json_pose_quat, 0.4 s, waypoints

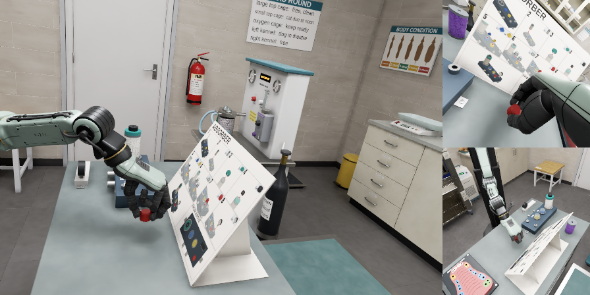R 706 112 69, 1 0 -100, 89 45 1, 21, tips 20 35 148, 31 75 150, 8 76 149, -13 52 68. Base. Camera 1038 -528 524, -23 92 -33, 95 29 15
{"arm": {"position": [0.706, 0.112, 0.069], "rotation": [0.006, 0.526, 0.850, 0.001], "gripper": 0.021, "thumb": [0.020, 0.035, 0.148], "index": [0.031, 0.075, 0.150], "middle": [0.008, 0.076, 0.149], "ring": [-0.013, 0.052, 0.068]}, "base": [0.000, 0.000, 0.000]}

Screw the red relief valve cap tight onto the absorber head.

{"arm": {"position": [0.621, 0.187, 0.091], "rotation": [0.000, 0.318, 0.948, 0.004], "gripper": 0.006, "thumb": [0.022, 0.054, 0.143], "index": [0.029, 0.066, 0.147], "middle": [0.008, 0.067, 0.146]}}
